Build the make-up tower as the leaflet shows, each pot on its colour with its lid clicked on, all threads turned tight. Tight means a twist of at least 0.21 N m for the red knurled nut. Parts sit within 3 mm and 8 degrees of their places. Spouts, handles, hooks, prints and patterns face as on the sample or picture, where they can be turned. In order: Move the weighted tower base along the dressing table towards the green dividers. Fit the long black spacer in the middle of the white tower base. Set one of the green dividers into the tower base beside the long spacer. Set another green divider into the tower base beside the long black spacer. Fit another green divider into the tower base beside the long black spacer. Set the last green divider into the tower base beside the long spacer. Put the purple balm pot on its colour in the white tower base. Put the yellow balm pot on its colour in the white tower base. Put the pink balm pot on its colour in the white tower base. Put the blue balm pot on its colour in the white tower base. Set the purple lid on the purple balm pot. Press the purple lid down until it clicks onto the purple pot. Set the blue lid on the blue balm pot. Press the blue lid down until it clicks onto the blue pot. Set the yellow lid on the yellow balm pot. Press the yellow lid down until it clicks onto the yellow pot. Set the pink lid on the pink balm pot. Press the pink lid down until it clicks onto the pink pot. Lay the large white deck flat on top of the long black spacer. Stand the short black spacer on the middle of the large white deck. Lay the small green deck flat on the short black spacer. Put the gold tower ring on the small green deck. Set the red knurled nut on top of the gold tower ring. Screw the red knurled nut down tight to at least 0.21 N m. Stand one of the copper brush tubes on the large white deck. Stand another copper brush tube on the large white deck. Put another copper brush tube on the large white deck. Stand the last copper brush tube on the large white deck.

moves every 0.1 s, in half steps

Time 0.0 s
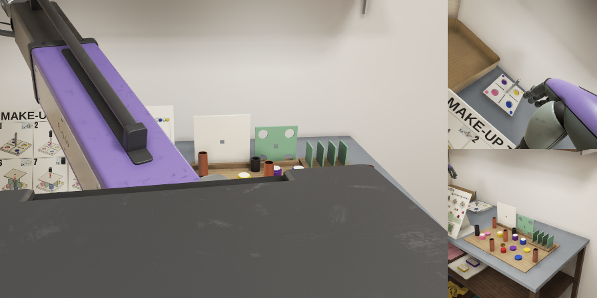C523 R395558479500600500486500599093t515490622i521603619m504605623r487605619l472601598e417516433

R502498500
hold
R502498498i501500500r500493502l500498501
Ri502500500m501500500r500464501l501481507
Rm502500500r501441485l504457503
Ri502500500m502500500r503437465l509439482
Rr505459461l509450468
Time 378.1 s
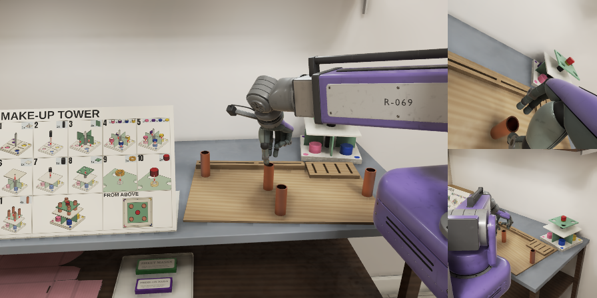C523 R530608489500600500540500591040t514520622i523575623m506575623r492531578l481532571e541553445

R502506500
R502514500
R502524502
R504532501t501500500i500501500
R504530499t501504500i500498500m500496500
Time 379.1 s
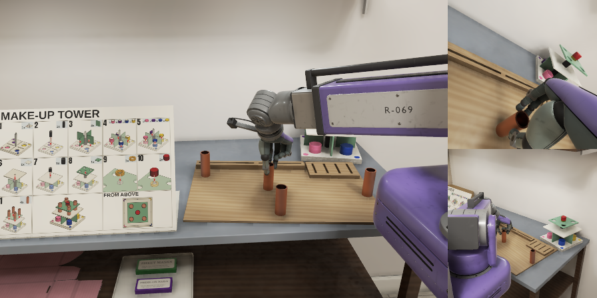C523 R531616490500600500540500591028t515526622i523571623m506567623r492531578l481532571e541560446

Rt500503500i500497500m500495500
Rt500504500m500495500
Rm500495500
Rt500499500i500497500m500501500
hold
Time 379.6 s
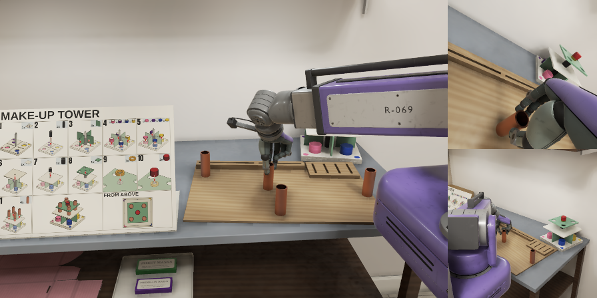C523 R531616490500600500540500591024t515527622i523567623m506565623r492531578l481532571e541560446

Rm500501499
Ri500497501
hold
Ri500496500
R502500500t500503500i500498500m500499500
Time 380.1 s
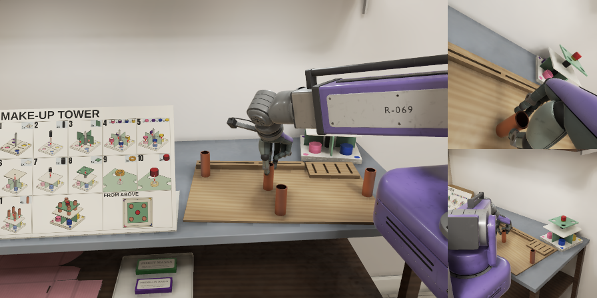C523 R530616490500600500540500591024t515526622i524564623m506565623r492531578l481532571e541560446

Rt501509498i500496499m500496499r500500497l501500498
Rt501512497i499496499r500499496l502499496
Ri499495499m500496499r500499496
Rt501512496i499494498m500495498r500499496l502499496
Rt501513496i499492498m500494497r500499496l502499496
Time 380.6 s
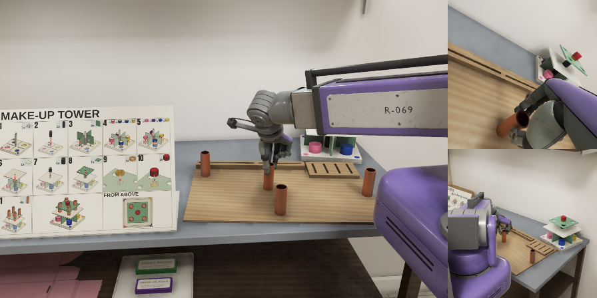C523 R531616490500600500540500591021t515528622i524564623m506564623r492530575l483531566e541560446

R502494500r500499496
R502482500r500499496l501499496
R502466500t502513496r500499496l501499496
R504444501r500499496
R511422507r500499496l500500498
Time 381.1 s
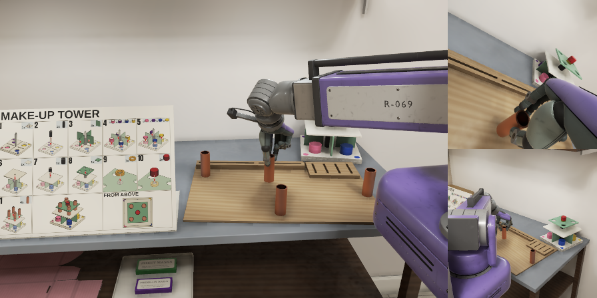C523 R531608490499600500541500591021t515529622i524564623m507564622r492529569l484530560e541555446

R523400519500498500500t502514496m499494498r500499496
R538394531t502516495i498491498m499493498r500500496l500501499
R557400549500496500500t502518493i498489497m499492497l500501499
R573414561t502519493m500491497r500500497l500501499
R584434574502496500500
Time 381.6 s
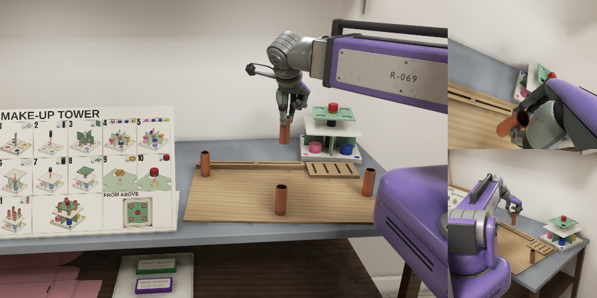C523 R543584501499600499538501592020t515529621i524564623m506564622r492528565l483531557e551535453

R591450579502494500500r499500497
R595466582502494500500
R598476584502494498500
R600488586502494498500
R600494586500494500500
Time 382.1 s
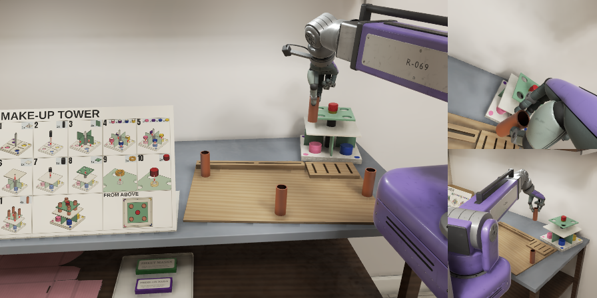C523 R567577523500600500533500594020t515529621i524564623m506564622r492528564l483531557e570529470

R600498586502494500500
R600498586502496500500
R600500586502496500500
R600500588502494500500
R596502588502494500500
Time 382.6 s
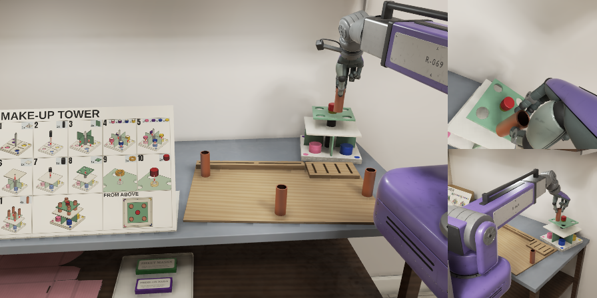C523 R590577542499600500529501596020t515529621i524564623m506564622r492528564l483531557e591528490

R587504592502494500500
R565512596
R538518590502496498500
R509518565
R491512538
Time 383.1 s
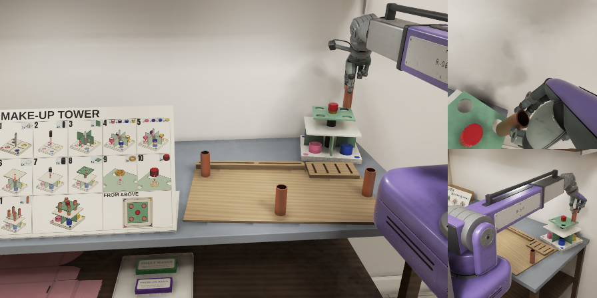C523 R603580565500600500525500597020t515529621i524564623m506564622r492528564l483531557e603531511

R488506516t502518494l501500500
Rt501512496i499492498m500494497
hold
Rt501513496m500494498
Rr500501499
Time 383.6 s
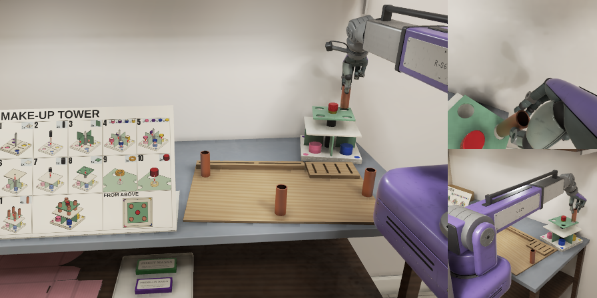C523 R602581567500600500525500597020t515528621i524564623m506564622r492528564l483531556e601532513

hold
hold
R501498496
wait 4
R502498498
R502500498
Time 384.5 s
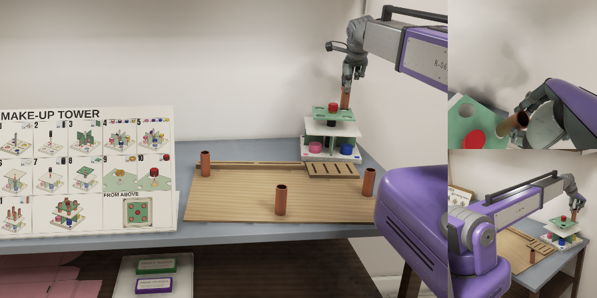C523 R602581566500600500525500597020t515528622i524564623m506564622r492529564l483531556e601532513

R502504498500500498500
R502508498
R502510498
R502510498
R502506498
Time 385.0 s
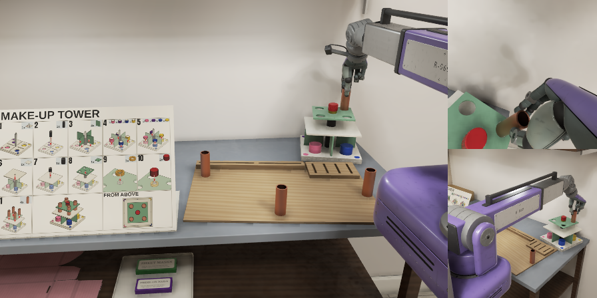C523 R602584566501600500525500597020t515528622i524564623m506564622r492529564l483531556e601534513

R502502498
hold
hold
hold
R502508498
R502520498
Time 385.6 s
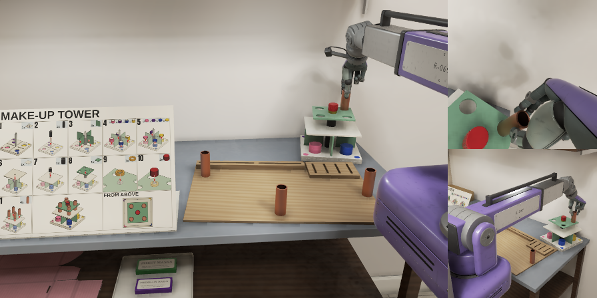C523 R602586566501600500525500597020t515528622i524564623m506564622r492529564l483531556e601535513

R502534500
R502542498
R502536498
R500522498
R500510498
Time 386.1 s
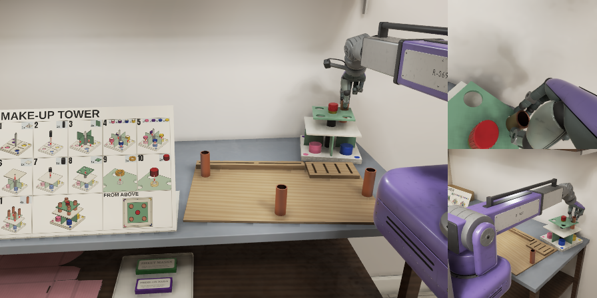C523 R602594566501600500525500597020t515528622i524564623m506564622r492529564l483531556e601542513

Rt503513496
R502498498
hold
hold
Rt501507498i499496499m500497499
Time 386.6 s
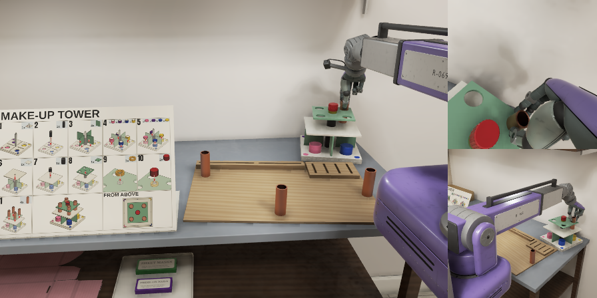C523 R602594566501600500525500597020t516528622i524564623m506563622r492529564l483531556e601543513

R502496500t499500500i500499500m500501500r500500499l501500500
Rt500499500i500501500r500500499l501500500
Rm500501500r499500500l499500500
Rt500499500i500501500m500501500r499500500l500500501
Ri500501500m500501500r500500501l500500501
Rt500495500i500505500m500505500
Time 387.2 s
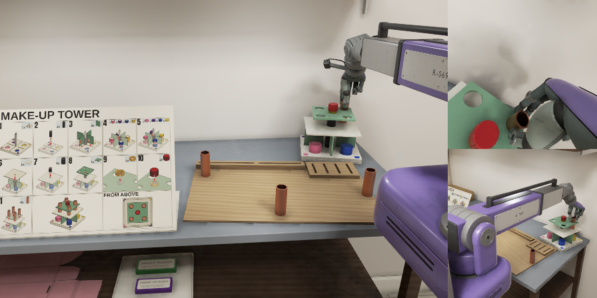C523 R602594566501600500525500597025t516526622i524566623m506566623r492529565l482531556e601543513

Rt500495500i500507500m500508500r500501506l501500505
Rl500500509
Rt500499500l500500506
R502492498i499502500r500501503l500501508
R502480498r500501503
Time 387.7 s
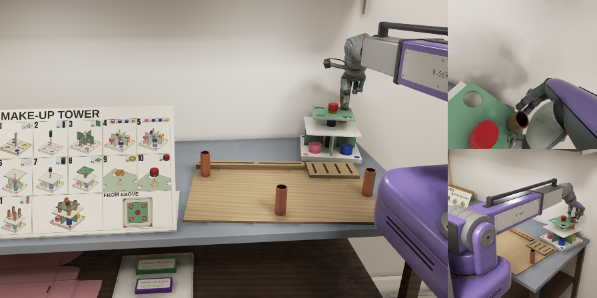C523 R602593566501600500525500597037t515522622i524573623m506573623r492530572l482531565e601542513

R502466498r500501503l500501506
R502456498r499501503l500501505
R497456496t500498500i500502500m500502500r499501503l500501502
R489468493500498500500l500501502
R472484484500494500500r500500502
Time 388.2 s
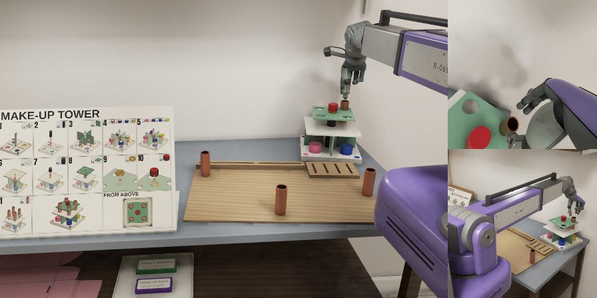C523 R601585566501600500524500597040t515520622i523575623m507575623r491532577l481532570e600535513

R444492471500488502500
R416494457500482502500
R394494447500476500500
R383496441500474500500
R379496439500474500500
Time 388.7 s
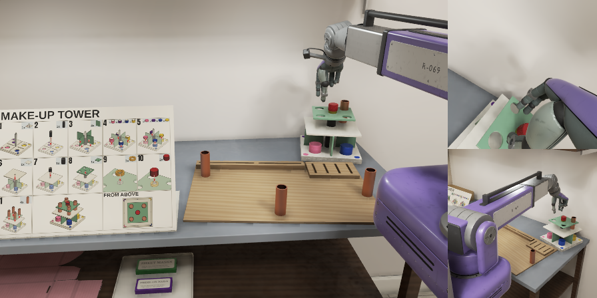C523 R579584555501600501508499600040t515520622i523575623m507575623r491532579l482532570e586534502

R379498441500474502500
R379498441498474502500
R379498439498474502500
R379498439498474502500
R381498441500472502500
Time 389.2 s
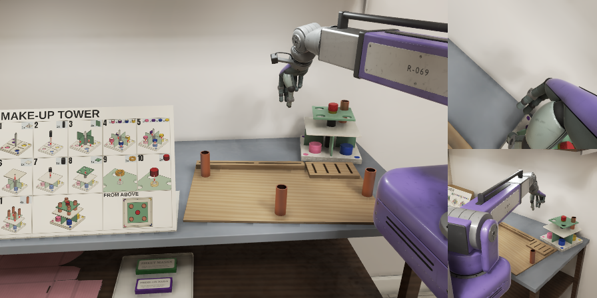C523 R545584539501600501483500599040t515520622i523575623m507575623r491532579l482532570e565534490

R379500441500472502500
R379504441498474502500
R379508441498474502500
R379512441498474502500
R384518443500474502500
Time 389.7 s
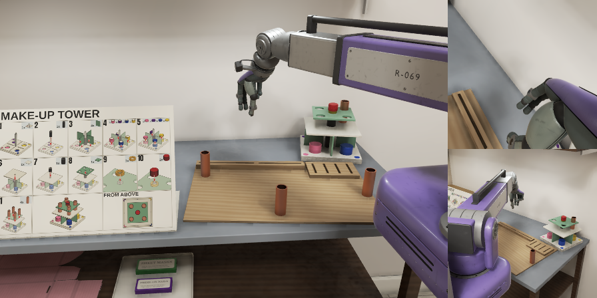C523 R514586524501600500461500592040t515520622i523575623m507575623r491532579l482532570e545535480

R384528443500474502500
R388542444498476502500
R397556449498478502500
R418572460500482502500
R442578471500486502500
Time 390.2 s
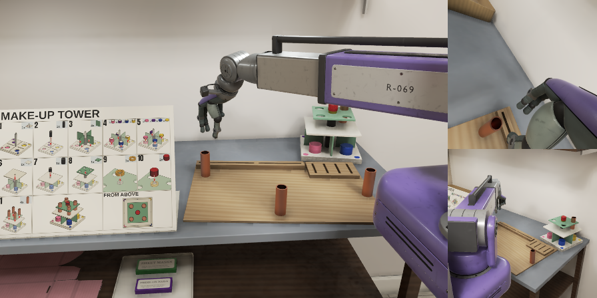C523 R488600512500600501444500583040t515520622i523575623m507575623r491532579l482532570e525545473

R472566484
R491542493
R500518498
R502504500500498500500
hold
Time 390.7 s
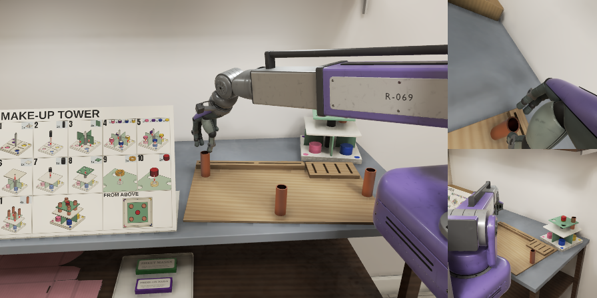C523 R485608511500600500442500582040t515520622i523575623m507575623r491532579l482532570e522554472

R502496500500500500500
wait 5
R504498499
hold
hold
R502498500
hold
hold
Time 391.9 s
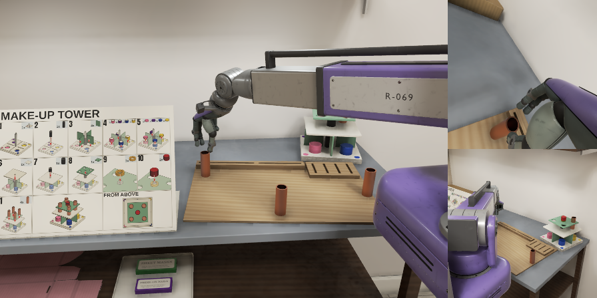C523 R486608511500600500442500582040t515520622i523575623m507575623r491532579l482532570e522554472

R502504500
R502514500
R502526500
R502532500t500501500
R502530500t500505500i500496500m500496500
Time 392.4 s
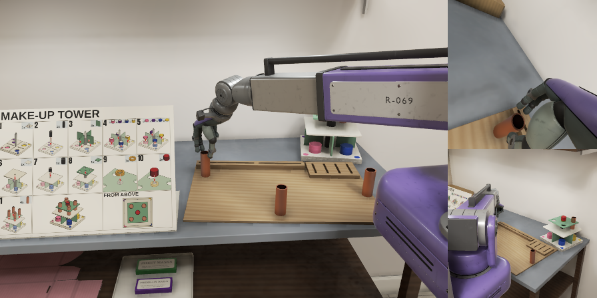C523 R486614511500600500442500582040t515520622i523575623m507575623r491532579l482532570e522558472

R502522500
R502510498t500505500i500496500m500496500
Rt500504500i500496500m500496500
Rt499504500i500496500m500496500
Ri500496500m500496500
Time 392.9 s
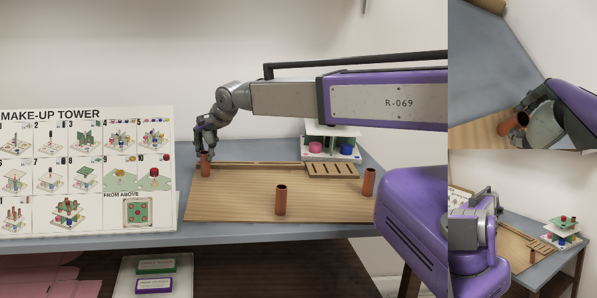C523 R486616511500600500442500582027t515527622i523569623m506569623r491532579l482532570e522561472

Rt500504500i500496500m500496500
Rt500504500i500496500m500496500
Rt500499500i500495500m500495500
R502498500t501506498i500497499m500498499r500500499
Rt502514495i499494498m499495497r500499496l501500497
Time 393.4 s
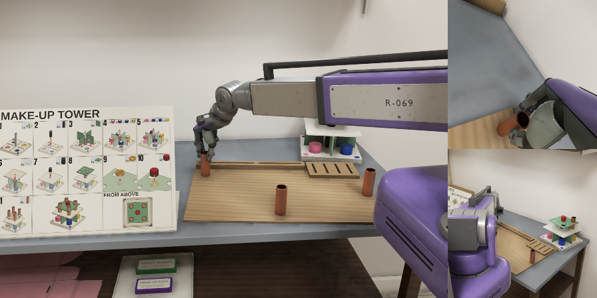C523 R486616511500600500442500582023t515528622i524565623m506565623r491532578l482532570e522561472

Rt503523491i499492497m499492496l502499496
Rt502521492i499491497r500499496
R502492500i498489498m500490497r500499496l502500496
R502478500t501519494i498489498r500499496l502500496
R504460499r500499496
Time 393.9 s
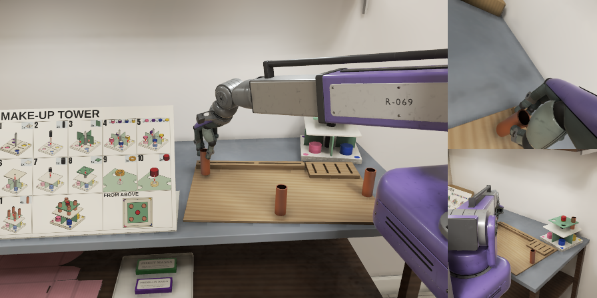C523 R486615511500600500442500582020t516531621i524565623m506565623r492530573l483531564e522560472

R506438501r500499496l501499496
R513418506500502500500
R530396516500506500500t501519493m500490496r500499496l500499496
R552390527500510500500r500499496
R572400541500514500500
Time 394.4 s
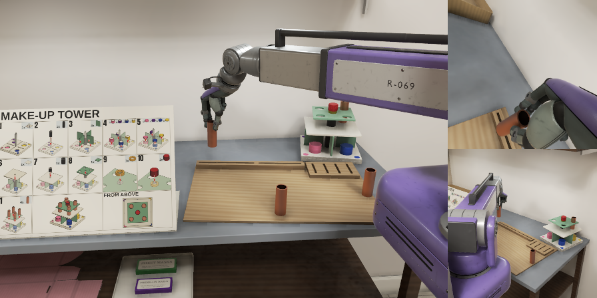C523 R493591515500600500447500585020t515531622i524565623m506565623r492528568l484530558e527542474

R588418553500516500500r500500496l500501499
R599438560500518500500
R607454565500520500500
R612468566500522500500r500500497
R614478568500522498500
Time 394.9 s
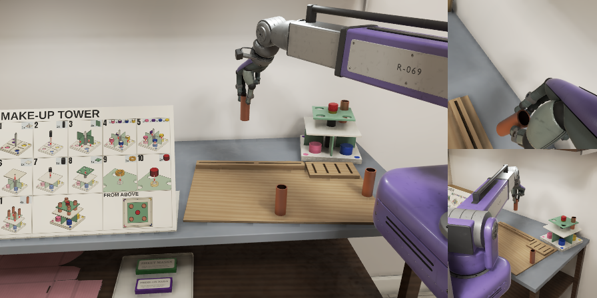C523 R519578531499600500462500592020t515531622i524565623m506565623r492529565l483531557e545530484

R614486568502522498500
R614492568502522500500
R616496568500522500500
R616498568500522500500
R614500568502522498500
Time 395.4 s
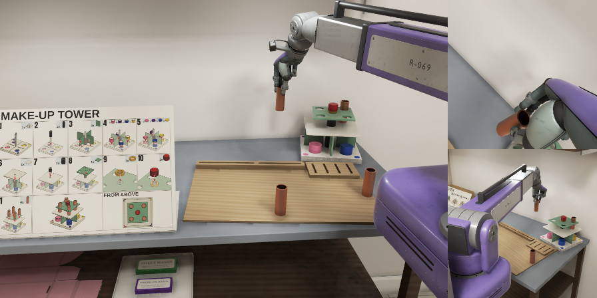C523 R545577547499600500478500598020t515531622i524565623m506565623r492528565l483531557e565528498

R614502568502522498500
R614504568500522498500
R614506568500522500500
R607508563502522500500
R589510551502518500500
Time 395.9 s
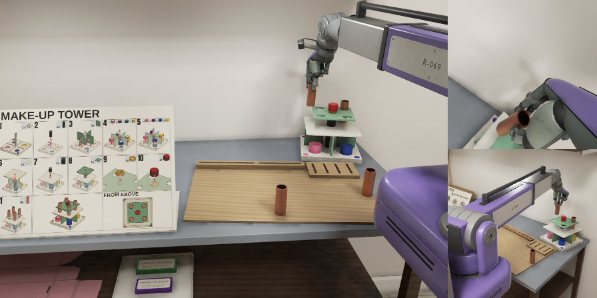C523 R575579566499600500499500600020t515531622i524565623m506565623r492528565l483531557e583529512

R561512534502512498500
R535510520
R515504508
R506500499500502500500
hold
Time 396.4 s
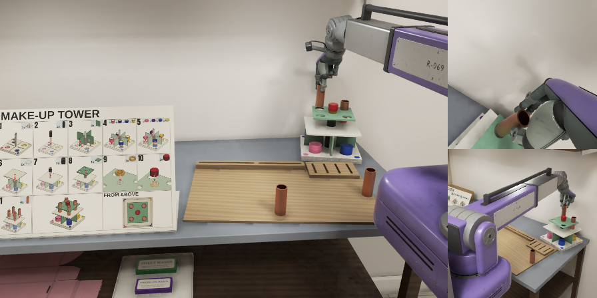C523 R582581570500600500503500600020t515531622i524565623m506565623r492528565l483531557e589531517

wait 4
R500496498
hold
hold
R502498498
hold
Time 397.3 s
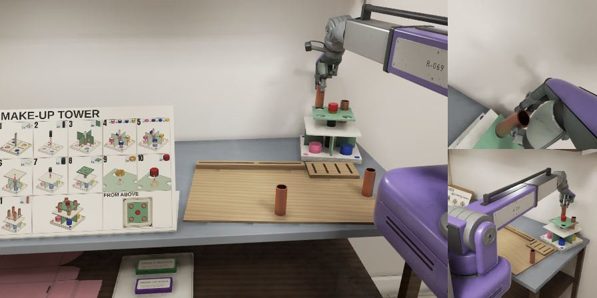C523 R581581570500600500503500600020t515531622i524565623m506565623r492528565l483531557e589531517

Rt500518493i498489497
R502498498502500500500
R503500496504500497500
R503504496504500497500
R503508496
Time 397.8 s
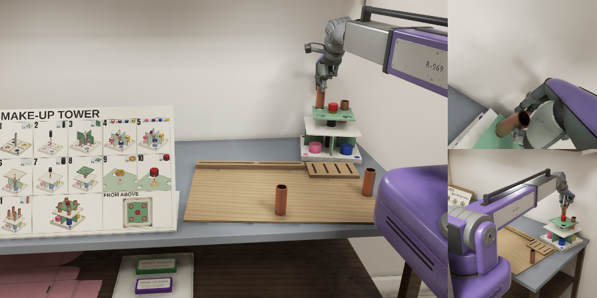C523 R582582569501600502503498600020t514530622i523564623m506565623r492528565l483531557e589532516

R502508498
R502508498
R502508498
hold
hold
